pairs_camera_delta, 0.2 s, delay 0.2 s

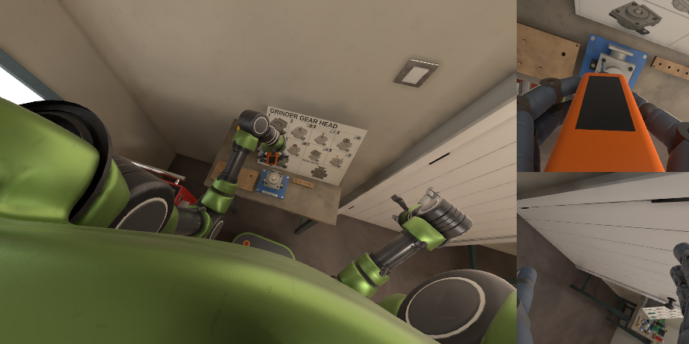R 545 119 686, 60 -18 78, 50 -68 -53, 126, tips 0 -75 146, 12 74 147, -12 74 147. L 54 -54 800, -1 40 92, 100 8 -3, 35, tips 0 27 143, 12 -26 145, -12 -25 146. Base. Head 20 66. Camera 918, 0 -41 -91

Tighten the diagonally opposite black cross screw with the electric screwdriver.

R: position x=+0 y=+0 z=+0 index index_x=+0 index_y=+0 index_z=+0 middle middle_x=+0 middle_y=+0 middle_z=+0 | L: position x=+0 y=+3 z=+7 rotation rx=-0.1 ry=+0.4 rz=-0.2 grip=-15 thumb thumb_x=+0 thumb_y=-32 thumb_z=-15 index index_x=+0 index_y=+25 index_z=-9 middle middle_x=+0 middle_y=+26 middle_z=-9
